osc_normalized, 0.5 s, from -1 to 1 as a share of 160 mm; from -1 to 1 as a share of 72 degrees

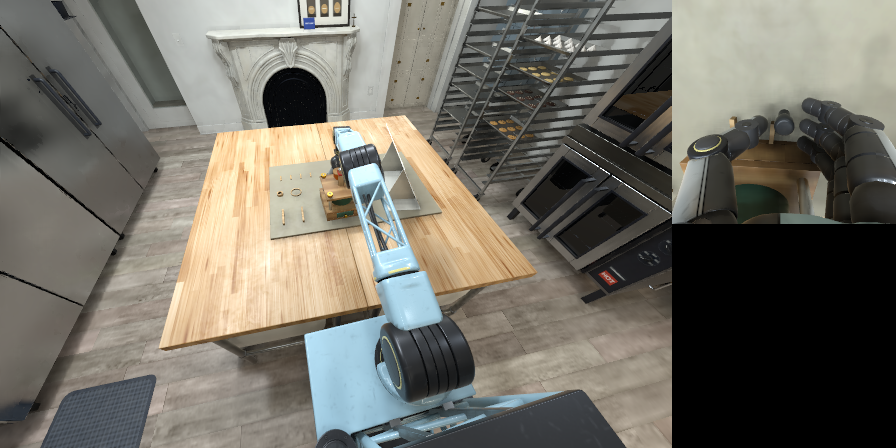R 991 -63 958, 0 0 -100, 5 -100 0, 42, tips 0 -34 176, 30 31 178, 0 32 178, -30 31 178. Base. Camera 15 186 1792, 62 -14 -77, -22 -98 0

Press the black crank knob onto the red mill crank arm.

[0.000, 0.000, 0.000, 0.000, 0.000, 0.000, 0.63, 0.000, 0.063, -0.006, 0.000, -0.045, 0.000, 0.000, -0.046, 0.001, 0.000, -0.041, -0.001, 0.000, 0.000, 0.000]
